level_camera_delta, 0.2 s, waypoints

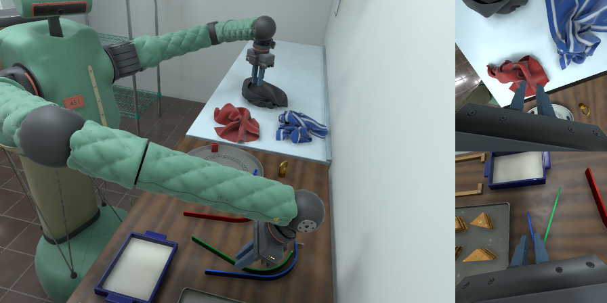R 85 647 501, -53 85 4, 7 0 100, 14. L 161 502 1268, 0 100 0, 66 0 -76, 22. Base. Camera 716, 5 56 83, 100 -8 0

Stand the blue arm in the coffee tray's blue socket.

R501506500 L500500500500500500500 B500500500
